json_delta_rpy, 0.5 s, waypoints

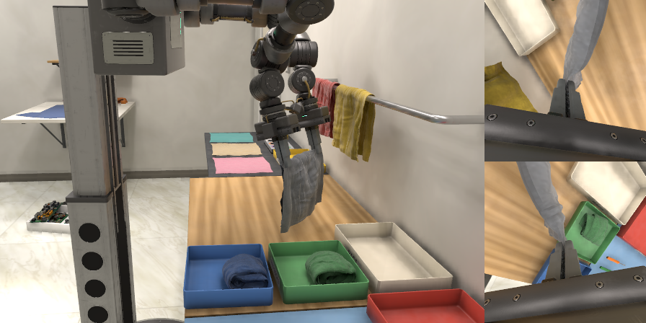R 430 -133 237, 25 -19 -95, 75 -58 32, 3. L 539 10 237, 24 -19 -95, -75 59 -30, 3. Base. Camera 300 -1165 537, 1 96 -28, 100 -1 1

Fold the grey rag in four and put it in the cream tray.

{"right": {"position": {"x": -11.4, "y": 10.0, "z": -40.7}, "rotation": {"roll": 0.4, "pitch": 0.1, "yaw": 0.0}, "grip": 0.00}, "left": {"position": {"x": -11.3, "y": 8.9, "z": -40.4}, "rotation": {"roll": 0.0, "pitch": -0.1, "yaw": 0.4}, "grip": 0.01}}
